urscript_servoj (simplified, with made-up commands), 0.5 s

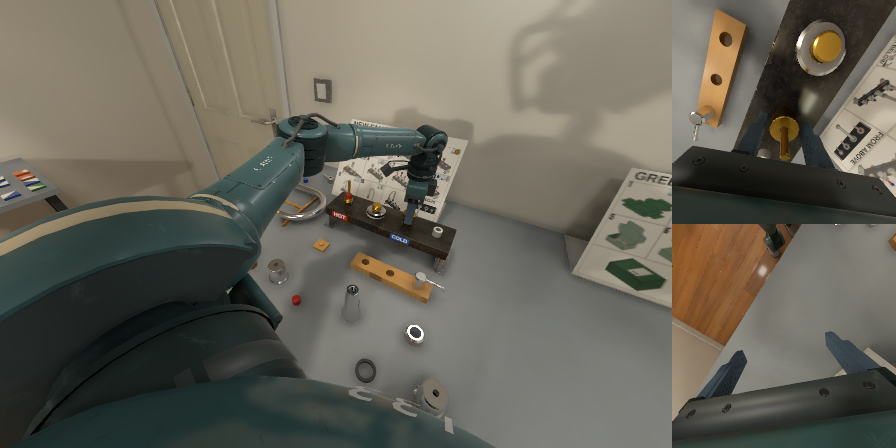R joints 138 55 -112 95 -62 106 -117, 418 -308 394, 0 1 -100, 42 91 1, 110. L joints 92 36 -101 58 -84 83 139, 597 304 128, 0 1 -100, 89 46 0, 46. Torso joints 455. Base. Head 47 40. Camera 87 62 532, 52 56 -64, 73 -68 0
right: servoj([2.4110, 0.9654, -1.9506, 1.6574, -1.0775, 1.8531, -2.0348])
right: rq_move(0)
left: servoj([1.5996, 0.6243, -1.7592, 1.0130, -1.4653, 1.4406, 2.4272])
left: rq_move(148)
set_torso([0.455])
set_base([0.000, 0.000, 0.0000])
set_head([0.8232, 0.6998])

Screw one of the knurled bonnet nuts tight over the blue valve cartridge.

left: servoj([1.6000, 0.6246, -1.7589, 1.0136, -1.4657, 1.4406, 2.4297])
left: rq_move(185)
set_base([0.000, 0.000, 0.0001])
set_head([0.8205, 0.6994])
